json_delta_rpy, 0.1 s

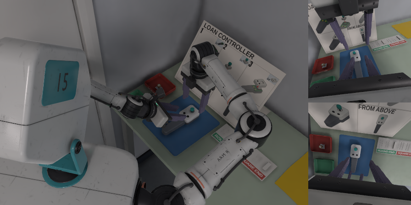R 543 -282 144, 1 0 -100, -66 -75 0, 80. L 495 -232 127, 50 -58 -64, -76 -65 -1, 40. Base. Camera -206 -247 1051, 62 10 -78, 17 -98 1

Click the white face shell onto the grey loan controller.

{"right": {"position": {"x": -0.5, "y": -0.3, "z": 0.9}}, "left": {"grip": 0.34}}
